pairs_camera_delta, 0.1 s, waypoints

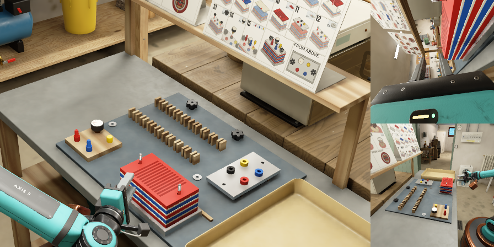R -138 150 1535, 28 -53 80, 5 84 53, 32. Base. Camera 1146, 5 -82 -56

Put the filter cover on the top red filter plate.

position x=+14 y=-25 z=-24 rotation rx=-2.1 ry=+12.9 rz=+2.2 grip=+25 | base forward=+0 left=+0 turn_left=+0.0
